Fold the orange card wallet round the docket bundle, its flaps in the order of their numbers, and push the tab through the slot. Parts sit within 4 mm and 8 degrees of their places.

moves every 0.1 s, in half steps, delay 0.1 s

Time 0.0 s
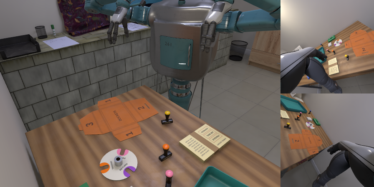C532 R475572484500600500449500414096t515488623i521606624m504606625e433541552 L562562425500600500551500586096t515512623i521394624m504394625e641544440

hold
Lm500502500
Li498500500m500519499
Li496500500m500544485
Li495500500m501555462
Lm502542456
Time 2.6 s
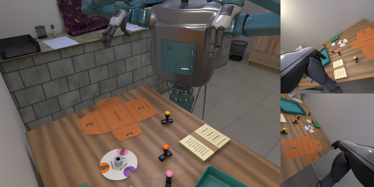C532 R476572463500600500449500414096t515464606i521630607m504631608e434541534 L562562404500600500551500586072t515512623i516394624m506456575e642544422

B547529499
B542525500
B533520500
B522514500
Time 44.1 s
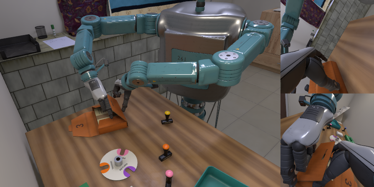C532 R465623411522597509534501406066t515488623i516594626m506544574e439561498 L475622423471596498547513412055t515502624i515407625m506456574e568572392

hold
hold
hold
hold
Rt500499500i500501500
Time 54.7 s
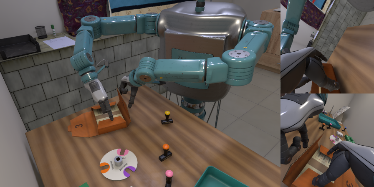C532 R466624409522597509534501406062t519493623i515595626m506544574e440561496 L482620426470595499546514412054t515500624i515407625m506456574e574569387

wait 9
Ri501500500
hold
hold
hold
hold
Rt499501500
hold
Ri500499500
hold
Ri499499500
hold
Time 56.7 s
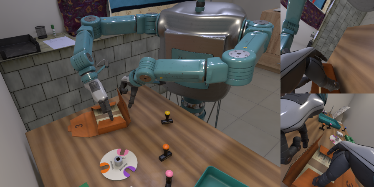C532 R466624409522597509534501406061t519493622i516595626m506544574e440561496 L482620426470595499546514412054t515500624i515407625m506456574e574569387

hold
R494502495i500499501
R486502492
R483502489i500499500
R483502489e502498491
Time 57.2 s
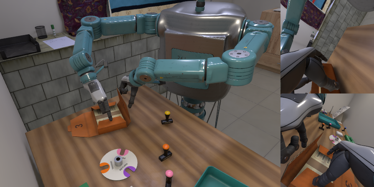C532 R464624408522597509534501406061t519493622i516594627m506544574e440562496 L482620426470595499546514412054t515500624i515407625m506456574e574569387

R489502494i500501499e501496496
Ri500502499e500498500
Ri500502500
R498502499
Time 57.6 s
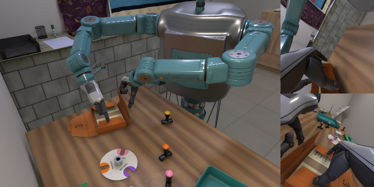C532 R462624407522597509534501406061t519493622i516594626m506544574e440562494 L482620426470595499546514412054t515500624i515407625m506456574e574569387

hold
hold
Ri499500500
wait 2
R490500497i500501500
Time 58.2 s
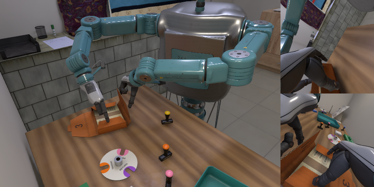C532 R462624407522597509534501406062t519493622i516595626m506544574e440562494 L482620426470595499546514412054t515500624i515407625m506456574e574569387

R481500492
R477502490i500501499
R477506490
R484518495i499501499
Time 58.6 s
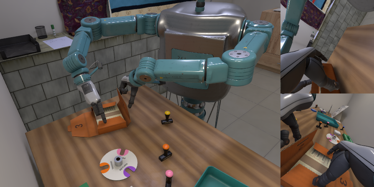C532 R459624406522597509534501406062t519493622i516596626m506544574e440562493 L482620425470595499546514412054t515500624i515407625m506456574e574569387

R492530497i499501500
R498528499i499499501
hold
Rt498500501 L498504496
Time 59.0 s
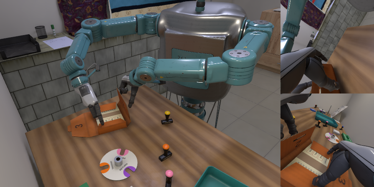C532 R457626405523597507534498406062t519493622i516595626m506544574e441564492 L482620426470595499546513412054t515500624i515407625m506456574e574569387

Ri498501499
Rt498500500i498502499
Ri498503499
hold
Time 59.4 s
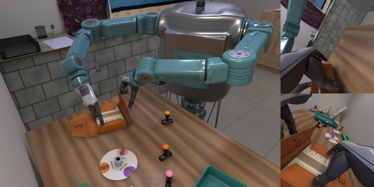C532 R457626404523597506534498406062t519493623i516595626m506544574e440565492 L482620426470595499546514412054t515500624i515407625m506456574e574569387

hold
Ri497502499
hold
hold
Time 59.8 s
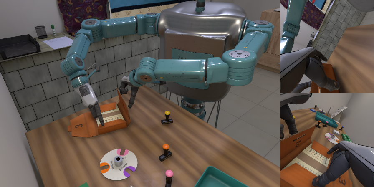C532 R457626404523597506534498406064t519492623i516598626m506544574e440565492 L482620426470595499546514412054t515500624i515407625m506456574e574569387

Ri497498500
hold
Ri497496501
Ri497495501
Ri497494501
hold
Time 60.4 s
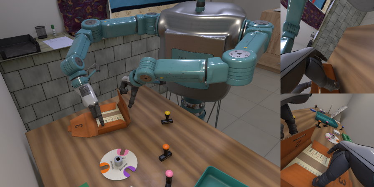C532 R457626404523597507535498406065t518492623i516599625m506544574e441565492 L482620426470595499546514412054t515500624i515407625m506456574e574569387

hold
Rt498501501
R496522505i498494501
Rt498502500
Ri498494501
Rt497501500
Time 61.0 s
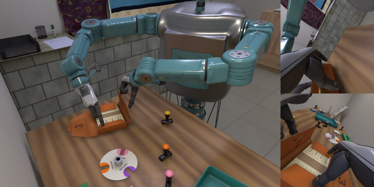C532 R457626404523597507535498406065t518492623i516599625m506544574e441565492 L482620426470595499546514412054t515500624i515407625m506456574e574569387

Ri497493501
hold
Ri498492501
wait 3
Ri498492501
hold
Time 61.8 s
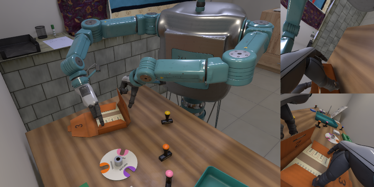C532 R457626404523597506534498406064t518492623i515597625m506544574e441565492 L482620426470595499546514412054t515500624i515407625m506456574e574569387

hold
Rt497502500
hold
hold
hold
Ri499493501
hold
hold
Rt497501500
Ri500494501
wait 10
L489506494481520498500
